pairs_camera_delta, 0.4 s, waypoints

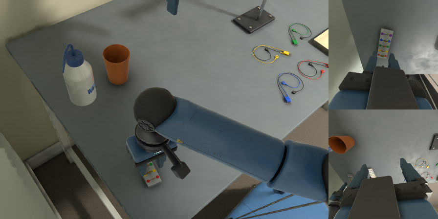R 58 -282 789, -7 57 82, 72 -54 43, 94. L -32 127 702, -8 57 82, 89 -33 32, 34. Camera 707, 7 -57 -82

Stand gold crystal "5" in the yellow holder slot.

R: position x=+0 y=+0 z=+0 | L: position x=+3 y=-21 z=-31 rotation rx=+0.0 ry=+0.0 rz=-0.1
